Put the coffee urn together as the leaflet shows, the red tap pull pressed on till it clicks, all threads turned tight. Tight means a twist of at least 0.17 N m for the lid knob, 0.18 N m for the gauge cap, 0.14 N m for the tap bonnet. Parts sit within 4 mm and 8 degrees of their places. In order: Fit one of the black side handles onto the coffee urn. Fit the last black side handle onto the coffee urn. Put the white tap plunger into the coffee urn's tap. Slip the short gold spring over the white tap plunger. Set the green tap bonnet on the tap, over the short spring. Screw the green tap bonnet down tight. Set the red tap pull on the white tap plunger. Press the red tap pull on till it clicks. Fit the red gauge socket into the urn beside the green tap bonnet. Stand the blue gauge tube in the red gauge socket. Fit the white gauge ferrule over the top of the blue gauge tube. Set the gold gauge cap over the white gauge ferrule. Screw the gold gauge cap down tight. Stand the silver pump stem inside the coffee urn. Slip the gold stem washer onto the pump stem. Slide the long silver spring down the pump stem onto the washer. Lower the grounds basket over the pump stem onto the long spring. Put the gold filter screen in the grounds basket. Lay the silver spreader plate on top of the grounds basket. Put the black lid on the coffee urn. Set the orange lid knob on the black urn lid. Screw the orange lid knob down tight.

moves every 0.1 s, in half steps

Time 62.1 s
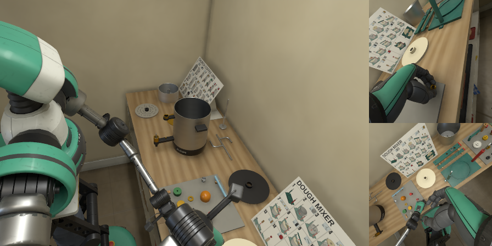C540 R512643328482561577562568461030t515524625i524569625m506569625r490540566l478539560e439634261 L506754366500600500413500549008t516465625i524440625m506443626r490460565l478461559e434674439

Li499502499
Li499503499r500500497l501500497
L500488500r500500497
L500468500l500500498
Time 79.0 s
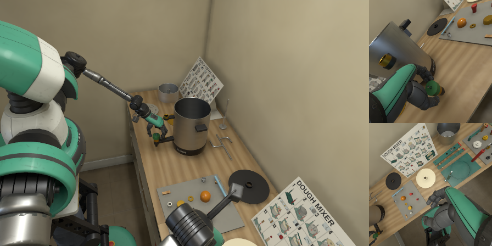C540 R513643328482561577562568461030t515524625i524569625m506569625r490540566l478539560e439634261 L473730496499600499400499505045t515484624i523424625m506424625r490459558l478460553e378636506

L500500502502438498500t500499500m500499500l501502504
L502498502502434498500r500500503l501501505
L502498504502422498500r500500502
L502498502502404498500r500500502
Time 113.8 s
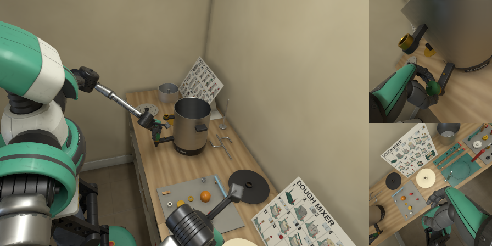C540 R512643328482561577562568461030t515524625i524569625m506569625r490540566l478539560e439635261 L472732496500600500465500406033t515479624i524431625m506431625r490460562l479461556e390650502

L500500502498616500500r500500497l500500498
L500500502498616500500
L500500502498612500500r500499497l500500498
L500500502498594500500
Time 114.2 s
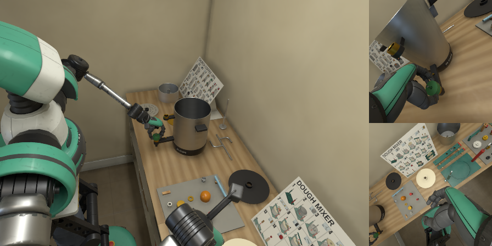C540 R512642328482561577562568461030t515524625i524569625m506569625r490540566l478539560e439634261 L472732496500600500413500451033t515479624i524431626m506431625r490460559l479461554e380639506

L500500502498574500500e498472506
L500500502498560500500t500483496r499499499l500499499
L500500502500552500500
L500500502500548500500
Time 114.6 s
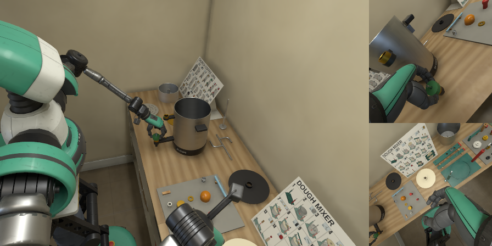C540 R513643328482561577562568461030t515524625i524569625m506569625r490540566l478539560e439634261 L473732496500600500400500504033t515479624i524431626m506431625r490459557l478459552e380634507

L500500502498546500500m500507498r500499499l500499499
L500500502498544500500
L500500502498544500500
L500500502500550502500
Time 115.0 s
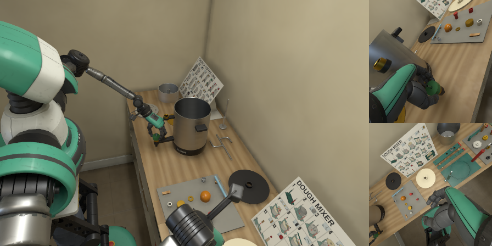C540 R513643328482561577562568461030t515524625i524569625m506569625r490540566l478539560e439634261 L473732496500600500406500534033t516479624i524431626m506431625r490458556l478458551e382635507

L500498502498558500500
L500498500498546500500
hold
hold
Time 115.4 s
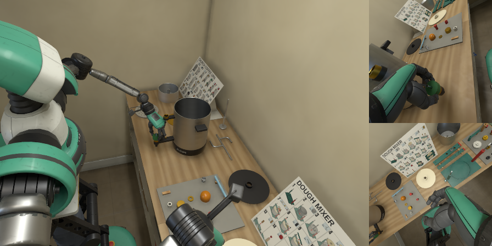C540 R513643328482561577562568461030t515524625i524569625m506569625r490540566l478539560e439634261 L473732496500600500420500559033t516479624i524431626m506431625r490458556l478458551e385638506

hold
L500498502500498500500t499485497m500507498r500499500
L500498502500490500500t500493499i500504499m500503499
L500500502500470500500t500501500i500499500m500499500r500501500
L500500502500452502500r500501500
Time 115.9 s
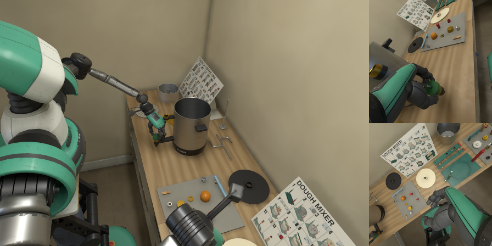C540 R513643328482561577562568461030t515524625i524569625m506569625r490540566l478539560e439634261 L473732496500600500417500556034t515479624i524430626m506430625r490457556l478458551e384637506

L500500502500446502500t500502500i499498500m500498500
L500500500502450500500t500502500i499498500m500498500
L500500500502454500500t500504500i500497500m500496500
L500500500500456500500t500503500i500495499m500496500r500500503l500501504
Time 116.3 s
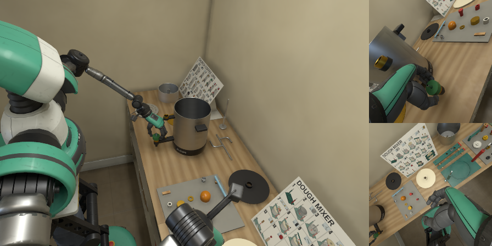C540 R513643328482561577562568461030t515524625i524569625m506569625r490540566l478539560e439634261 L473732496500600500402500521040t515482624i523427626m506427625r490458556l478458551e381634507

L500500500500454500500t500501500r500501504l500501503
L498500500500448500500i500498500m500498500r500501507l501502506
L500500500502438498500l500501503e486524494
L502498502502430498500i500501500r500500504l500500503
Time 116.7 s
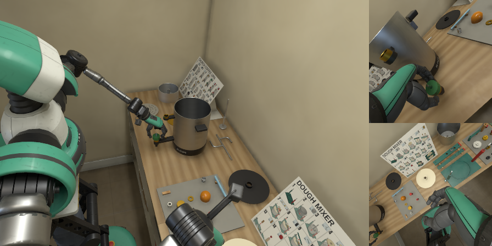C540 R513643328482561577562568461030t515524625i524569625m506569625r490540566l478539560e439634261 L472732496499600500401499486045t515483624i524423626m506424625r490460563l478461557e379636506

L500500502502410498500r500500502l500500502
L502496502502392498500r500500502
L500498500502380498500
L500498498502382500500l501500501
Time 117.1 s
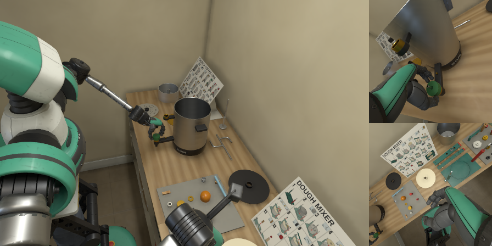C540 R512642328482561577562568461030t515524625i524569625m506569625r490540566l478539560e439634261 L472732496501600500433500426045t515483624i524424625m506423625r490460566l478461559e383645504

L498500498500396500500
L498500496500418502500
L498502498500450502500
hold
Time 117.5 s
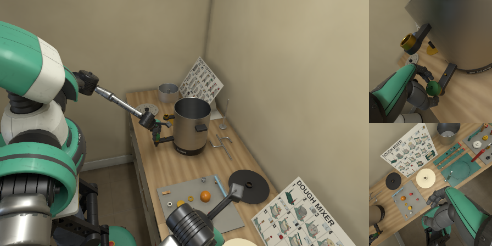C540 R513643328482561577562568461030t515524625i524569625m506569625r490540566l478539560e439634261 L472732496501600500484500401045t515483624i524424625m506423625r490460566l479461559e392655499

hold
hold
L500500500500504500500t500495500i500505500m500505500
L500500500500508500500
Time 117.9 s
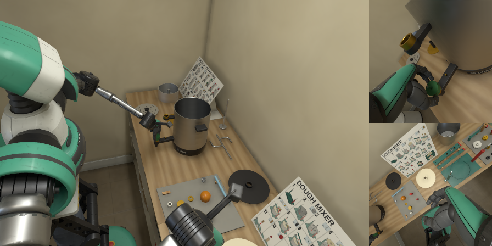C540 R512643328482561577562568461030t515524625i524569625m506569625r490540566l478539560e439634261 L472732496500600500485500401040t515481624i524426625m506426625r490460566l479461559e392655499

L500498500500508500500i500505500m500505500
Lt500501500i500505500m500505500
L500500500500504500500i500505500m500505500
L500500500500508500500t500499500i500501500m500501500
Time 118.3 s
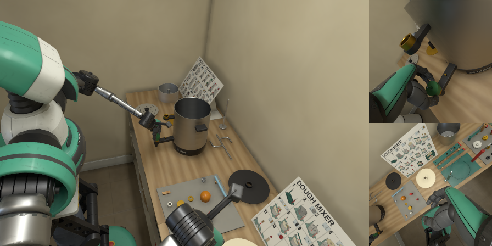C540 R513643328482561577562568461030t515524625i524569625m506569625r490540566l478539560e439634261 L472732496500600500481500402036t515482624i524430626m506430626r490460566l479461559e391655499

L500500500500530500500t501489498i500503499m500503498r500500499l500500499
L502500500500554500500t501481496i499506498m500506497r500500497l500500497e472464520
L500500500500576500500t501477495i499510498m500509497
L500498502500584500500r500500497l501500497
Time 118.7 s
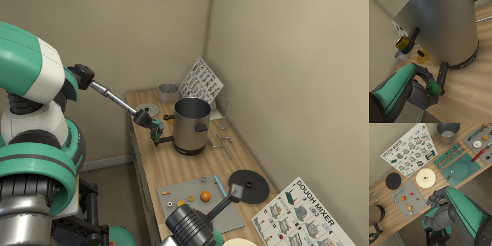C540 R512643328482561577562568461030t515524625i524569625m506569625r490540566l478539560e440635261 L472732496500600500445500417033t515479624i524431625m507431625r490460563l479460557e386649502

L500500502500578500500i499510497m499510497r500500497
L502500502500568500500i498511497r500500497l501499498
L502500502500562500500m500509497r500500497l500500498
L502500502498560500500r500500497l500500498
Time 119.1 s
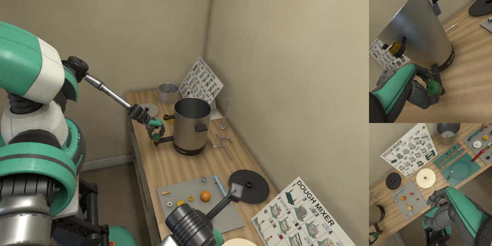C540 R512642328482561577562568461030t515524625i524569625m506569625r490540566l478539560e440635261 L472732496500600500413500451032t519479624i523431625m506432625r490460560l479460554e380641505

L502500500498560500500t497479494l500500498
L502500500498560500500
L500502500500556500500t495479494i500511497r500499498l500499499
L500502498500552500500
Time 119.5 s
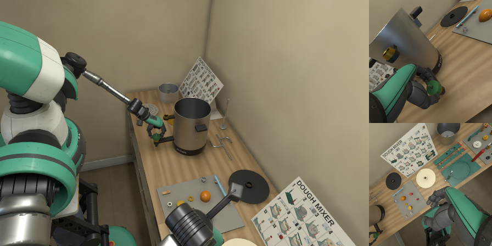C540 R512642328482561577562568461030t515524625i524569625m506569625r490540566l478539560e440635261 L472732496500600500401500488032t519478624i523430625m506433625r491459557l479459552e378637506

L500500498500542500500t494479495m500507498l500499499
L502500498498532500500t494480495i499513497r499499499l500499499
L502502496500518498500
L500502496500510498500t492480495m501505498r499498499
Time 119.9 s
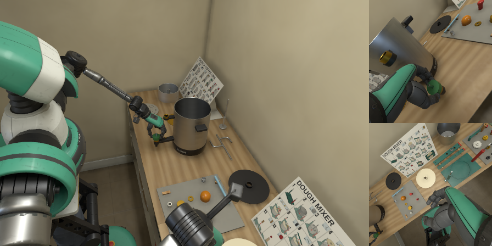C540 R512642328482561577562568461030t515524625i524569625m506569625r490540566l478539560e440635261 L473732497500600500400500505031t520478624i524430625m505434625r490458556l478458551e379636506

hold
Lt490479494
hold
Lt494490498i499506499m501502499
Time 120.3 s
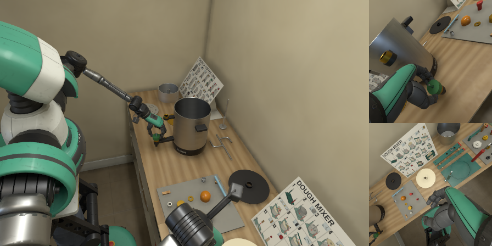C540 R512642328482561577562568461030t515524625i524569625m506569625r490540566l478539560e440635261 L473732497500600500400500506030t514477624i524430625m505434624r490457556l478458551e379636506

Lt505501500i499500500m499500500
L500504494t506502500i500499500m500499500
L500502494t504502500i500499500m500498500
Lt503501500i500498500m500497500
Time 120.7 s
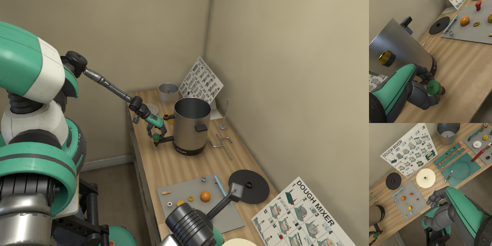C540 R513643328482561577562568461030t515524625i524569625m506569625r490540566l478539560e440635261 L473732496501600500400501507036t519481624i524428626m505432625r490457556l478458551e379636506

L500498496t501502500i500497500m500497500
L500496490t499506500i500494500m500490500r500502504l500501503
L500492474t497506500m501490500r500501504
L500490450t496502500m501494500r500501507l501502506
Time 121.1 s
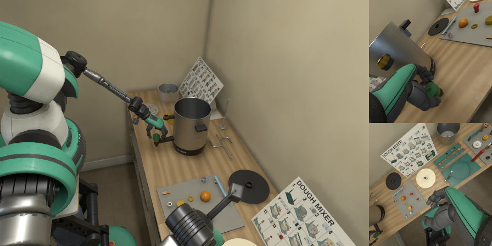C540 R513643328482561577562568461030t515524625i524569625m506569625r490540566l478539560e440635261 L473731493500600500400500507049t518487624i523422626m505422625r490459559l478459554e379636506

L502484426r500501505l500501503
L513480410r500501505l500500503
L529476402500502500500r500500502l500500502e528520496
L549476402500504500500r500500502
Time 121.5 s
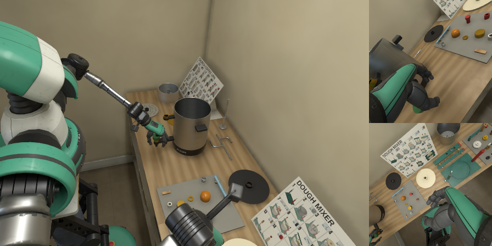C540 R512642328482561577562568461030t515524625i524569625m506569625r490540566l478539560e440634261 L475728477500600500400500507049t516486624i523422626m506422625r490460565l478460558e381638506

L567474410500506500500
L573476418500506500500l501500501
L570476428500506500500
L560480438500504500500
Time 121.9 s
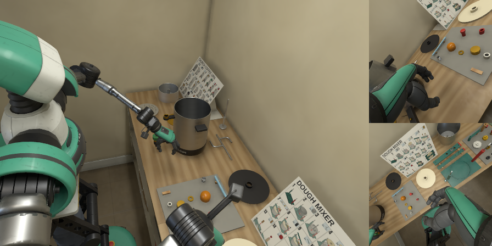C540 R513643328482561577562568461030t515524625i524569625m506569625r490540566l478539560e439634261 L488723460500600500401500511049t516486624i523422626m506422625r490460566l479460559e393646503

L544484452l500501501
L528490470500502500500
L512496488
hold
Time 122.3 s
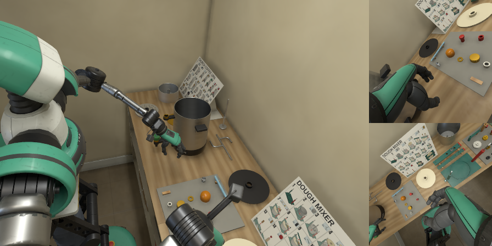C540 R513643328482561577562568461030t515524625i524569625m506569625r490540566l478539560e439634261 L495720453500600500401500513049t516486624i523422626m506422625r490460566l478461560e400650500

hold
R500500500 L500500500
R500510500e504518502 L500508500e498514498
R500524500e508542506 L500524500e492542496
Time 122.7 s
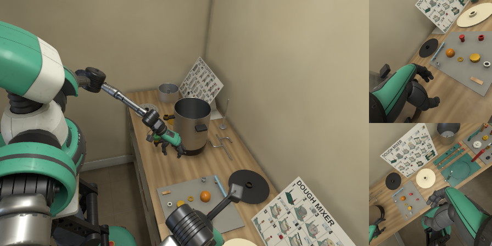C540 R513644328482561577562568461030t515524625i524569625m506569625r490540566l478539560e440635261 L495722454500600500401500513049t516486624i523422626m506422625r490460566l478461560e400651500

R500542500e510566508 L498544500e488568492
R502554500e510576510 L500556498e488580490
R502558502e508578510 L500558500e490578490
R500552502e508570510 L500554500e492572492
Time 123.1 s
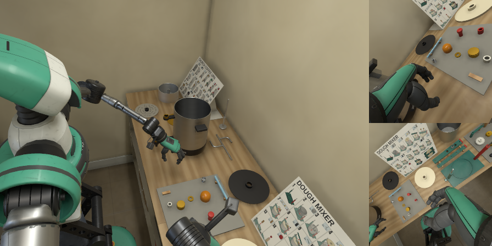C540 R513655328482561577562568461030t515524625i524569625m506569625r490540566l478539560e441650263 L495733453500600500401500512049t516486624i523422626m506422625r490460566l478461560e398665498

R500546500e508564508 L500546500e494564494
R500540500e510558506 L500538500e494560496
R500540500e510560508 L500540500e494562494
R498534500e512556508 L500534500e494562494
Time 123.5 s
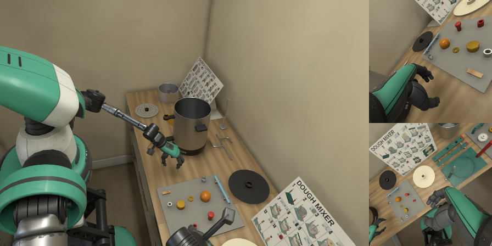C540 R513664328482561577562568461030t515524625i524569625m506569625r490540566l478539560e443662265 L495742453500600500401500512049t516486624i523422626m506422625r490460566l478461560e397678497

R498520500e512544506 L500520498e494554494
L500506500e494532496
Le498512496
hold
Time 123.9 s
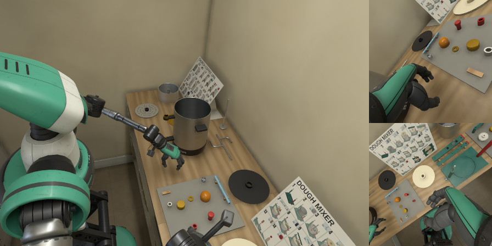C540 R513665328482561577562568461030t515524625i524569625m506569625r490540566l478539560e445668265 L495743454500600500401500512049t516486624i523422626m506422625r490460566l478461560e395685496

hold
hold
L514498482500502500500
L528496462
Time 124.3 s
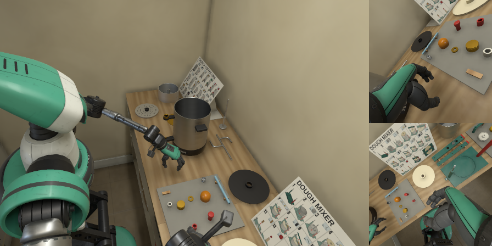C540 R513665328482561577562568461030t515524625i524569625m506569625r490540566l478539560e445668265 L495743453500600500401500513049t516486624i523422626m506422625r490460566l478461560e396686496

L544490438500504500500
L557490424500504500500
L569486408500504500500
L573484400500504500500
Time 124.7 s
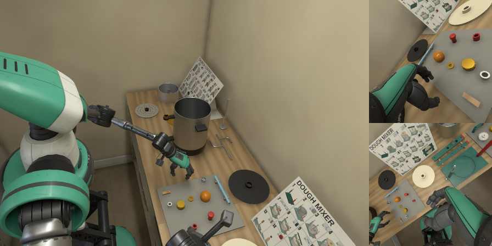C540 R513665328482561577562568461030t515524625i524569625m506569625r490540566l478539560e444668265 L508741435499600500401500516049t516486624i523422626m506422625r490460566l478461560e409692487

L575482398500506498500
L575484398502506498500
L575484398502506498500e589496423
L575484398500506500500
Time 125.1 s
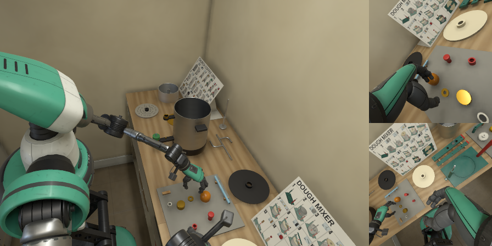C540 R513665328482561577562568461030t515524625i524569625m506569625r490540566l478539560e444668265 L521738417500600500402500519049t516486624i523422626m506422625r490460566l478461560e427695471

L577484401500506498500
L575492400500506498500
L567508410500506498500
L555528424
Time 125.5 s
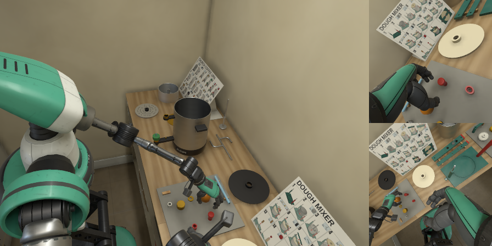C540 R513665328482561577562568461030t515524625i524569625m506569625r490540566l478539560e444668265 L537737396499600501403499524049t516486624i523422626m506422625r490460566l478461560e442690452

L534544456498502498500
L514548484
L502536502
hold
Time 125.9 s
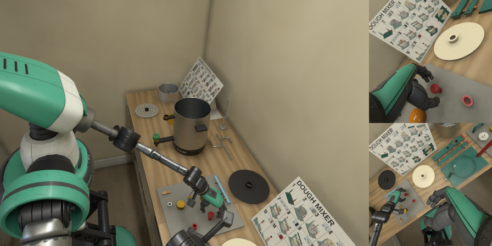C540 R513665328482561577562568461030t515524625i524569625m506569625r490540566l478539560e444668265 L540745391500600500403500525049t516486624i523422626m506422625r490460566l478461560e445689444

hold
hold
hold
L500514502t499495501i500506500m501504501e506492506
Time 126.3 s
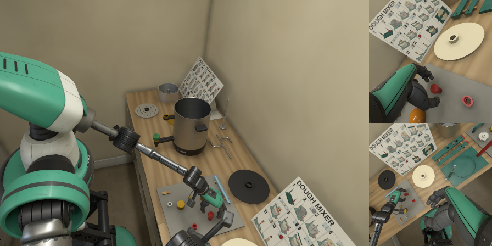C540 R513665328482561577562568461030t515524625i524569625m506569625r490540566l478539560e444668265 L540745391500600500403500525049t516486624i523422626m506422625r490460566l478461560e444690444

L500530504t499495501e508488506
L500542506t500495500i500506500m500505500e510488502
L500544502t500495500i500506500m500506500e508492496
L500530500t500494500i500506500m500506500e508492496
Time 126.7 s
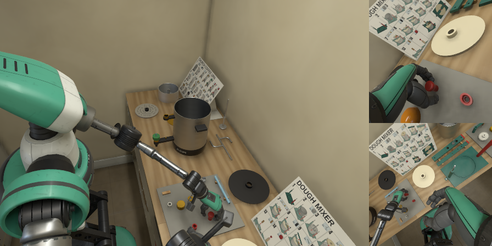C540 R513665328482561577562568461030t515524625i524569625m506569625r490540566l478539560e444668265 L540753392500600500403500525034t515479625i524431626m506429625r490460566l478461560e446687444

L500512500t500495500i500506500m500505500e506492500
L500502500500500500500t500494500i500506500m500506500e504494502
L500500502t500494500i500506500m500505500e502498500
Lt500494500i500506500m500505500e500502500
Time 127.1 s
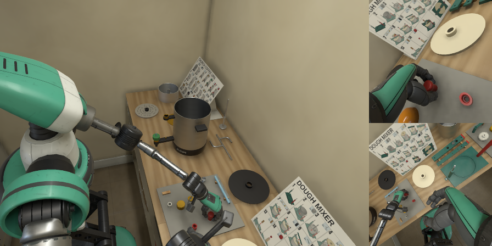C540 R513665328482561577562568461030t515524625i524569625m506569625r490540566l478539560e444668265 L540754392500600500403500525019t515471625i524438626m506436626r490460566l478461560e447686444

Lt500494500i500506500m500506500
Lt500494500i500507500m500506500
Lt500499499i500501499m500506499
Lm500503500
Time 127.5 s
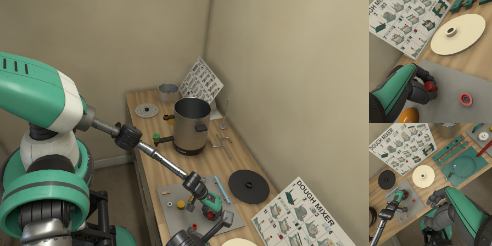C540 R513665328482561577562568461030t515524625i524569625m506569625r490540566l478539560e444668265 L540754392500600500403500525014t515470625i524441626m507442626r490460566l478461560e447686444

Lt501490498i499506498m500502499l501500499
Lt501485496i499508498m500503498r500500497l501500497
Lt501486497
Li498508498m499505498r500500497l501500497
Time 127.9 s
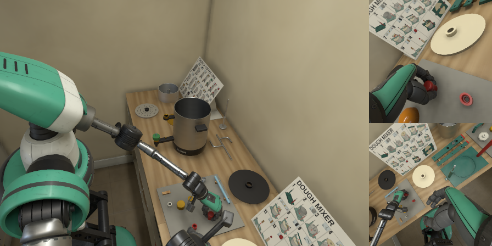C540 R513665328482561577562568461030t515524625i524569625m506569625r490540566l478539560e444668265 L540754392500600500403500525011t514468625i525442626m507441625r490460563l479461557e447686444

Lt502488497r500500497l501499497
hold
Lr500500497l500500498
R500500506502498500500 Lr500499497l500500498
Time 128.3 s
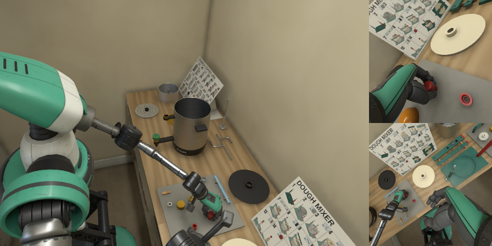C540 R513665328482561577562568461030t515524625i524569625m506569625r490540566l478539560e444668265 L540754392500600500403500525011t514468625i524442626m506441626r490460560l479461554e447686444

R500500516506496500500
R498498530512494500500
R498498542518492500500 Lr500499498l500499498
R496496556524490502500e510518510
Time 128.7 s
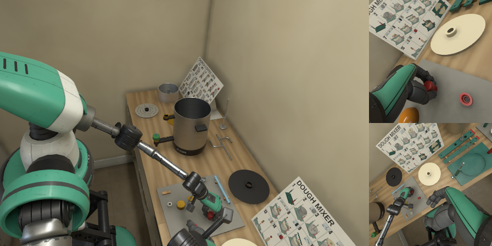C540 R512665335478553582564571470030t515524625i524569625m506569625r490540566l478539560e445668266 L540754392500600500403500525011t514468625i524442626m506441626r490459558l479460552e447686444

R494492568530488502500
R491486578536486504500 Lr500499499l500499499
R489480586540484504500
R485472596546484508500
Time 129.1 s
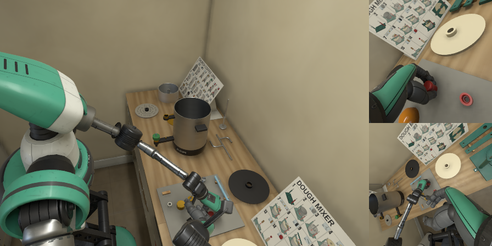C540 R511662349470535589564577492030t515524625i524569625m506569625r490540566l478539560e448672269 L540754392500600500403500525011t514468625i524442626m506441626r490458556l478459551e447687445

R479464602550484510500e522524524
R475454606554484514500e524522524
R471444608558484518500e526522528
R467436608560484524500e530522532
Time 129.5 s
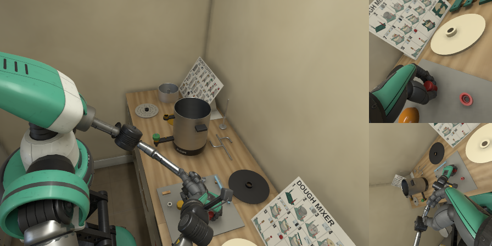C540 R505650372456494590553578532030t515524625i524569625m506569625r490540566l478539560e453676273 L540754392500600500403500525011t514468625i524442626m506441626r490458556l478459551e447687444

R467428606560484528500e534520534
R467424602560486534500e536518538
R469422596558486542500e540516540
R471424592552488548500e542510542
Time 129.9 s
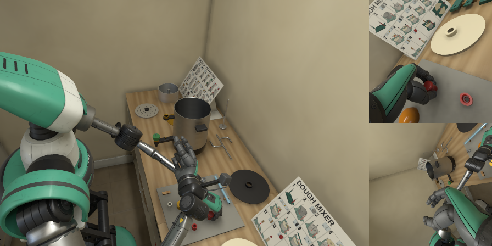C540 R499635390453454576533570563030t515524625i524569625m506569625r490540566l478539560e461680281 L540754392500600500403500525011t514468625i524442626m506441626r490458556l478459551e447686444

R477434592546488554500e544506546
R481444592538490560500e544500548
R485462596528492564500e546492550
R487482600516494568500e548488550
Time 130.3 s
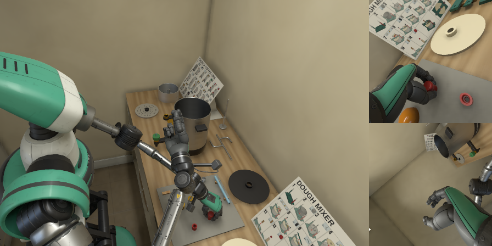C540 R496622410478419554498556583030t515524625i524569625m506569625r490540566l478539560e470680291 L540754392500600500403500525011t514468625i524442626m506441626r490458556l478459551e447686444

R497502610506496574500e550482556
R517520618495500590500
R537530626489502604500
R541540626487504612500
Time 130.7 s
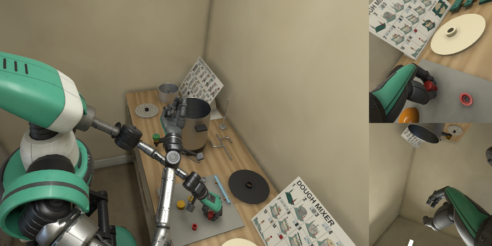C540 R502626433529422555465545582030t515524625i524569625m506569625r490540566l478539560e480677305 L540754392500600500403500525011t514468625i524442626m506441626r490458556l478459551e447686444

R533544618489502618500e545468596
R517544602493498624500e537462590
R501540586497494628500e529460582
R485538576499492628500e521460576
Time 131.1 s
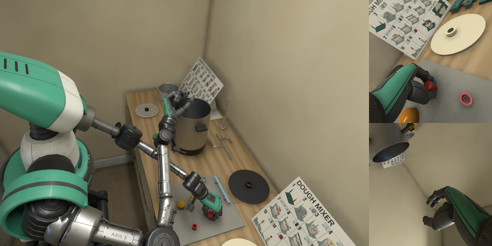C540 R507636453575471559440505579030t515524625i524569625m506569625r490540566l478539560e488671323 L540754392500600500403500525011t514468625i524442626m506441626r490458556l478459551e447687444

R470542570499494624500e516460572
R456546564495500618500e512458570
R444548556491504610500e508460566
R436546548489506602500e504460562
